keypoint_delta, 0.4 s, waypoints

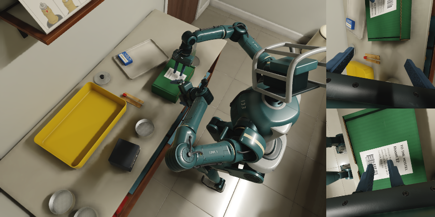R 133 964 768, -17 94 -30, -86 0 50, 29. L 117 893 584, -44 71 54, 46 70 -55, 110. Base. Camera 1071, 4 88 48, 100 -5 0

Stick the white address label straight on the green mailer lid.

R546432538550500470449500528 L500499499501500500501500500 B500500500
